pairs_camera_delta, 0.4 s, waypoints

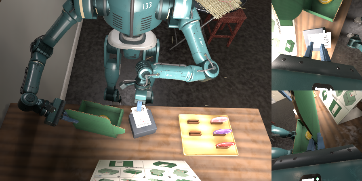R -273 133 828, 77 42 48, -15 85 -50, 7. L 17 75 860, -8 75 65, 9 -65 76, 24. Base. Camera 939, 5 -51 -86

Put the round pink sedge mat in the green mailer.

R: position x=+0 y=+0 z=+0 grip=-7 | L: position x=+154 y=+1 z=+7 rotation rx=-1.8 ry=-1.8 rz=-2.9 | base forward=+0 left=+0 turn_left=+0.0
